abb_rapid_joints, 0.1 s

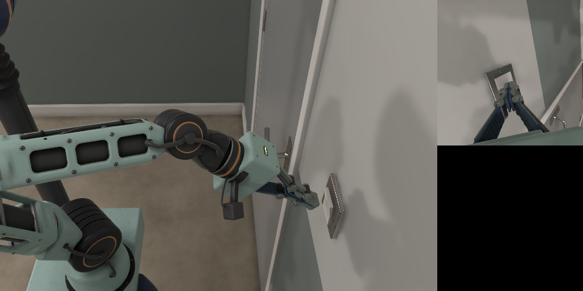R joints -44 -35 -27 134 -46 34 -48, 448 6 1308, 77 4 -63, -63 0 -77, 0. Torso joints 435. Camera 281 -420 1896, 1 69 -72, 100 -2 0
MoveAbsJ [-44.0,-35.3,-27.4,133.8,-46.3,34.0,-48.3], vmax, fine, tool0;
g_MoveTo 0.0;
Set_torso [435.2];

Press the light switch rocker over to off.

MoveAbsJ [-44.3,-34.7,-28.1,133.4,-46.3,33.6,-48.7], vmax, fine, tool0;
